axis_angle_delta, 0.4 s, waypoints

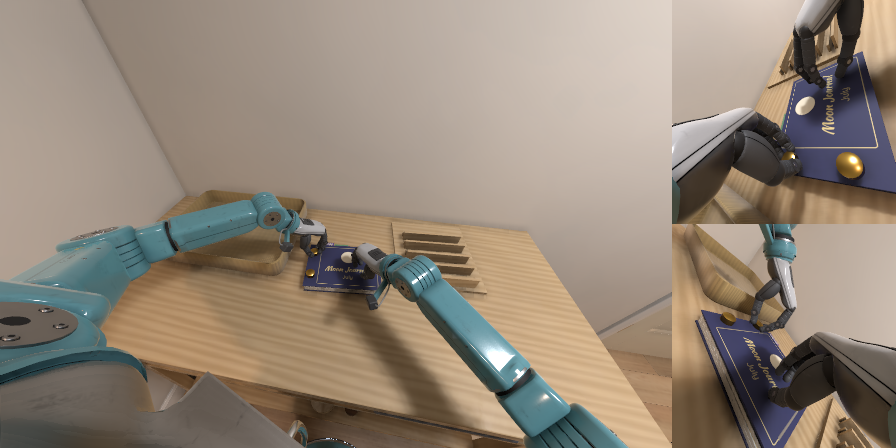R 516 157 45, 18 24 -95, 56 77 30, 20, tips 15 30 124, 21 65 126, 4 65 125. L 517 310 40, 0 0 -100, -89 45 0, 13, tips 21 -33 123, 23 -60 125, 4 -61 124. Base. Head 28 42. Camera 144 38 559, 66 35 -67, 47 -88 0

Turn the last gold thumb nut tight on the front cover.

right position: -0.1 -0.3 -2.0; rotation: -0.74 0.58 -0.35 0.9; gripper: 3.8; thumb: 0.2 -1.7 0.3; middle: 0.0 0.0 0.0
left position: 0.2 0.2 -0.1; rotation: 0.15 -0.03 -0.99 2.3; gripper: 0.0; thumb: -1.2 -2.7 -1.3; index: -0.3 1.4 -0.5; middle: 0.1 1.3 -0.6
base: 0.0 0.0 0.0
head: -0.1 0.1
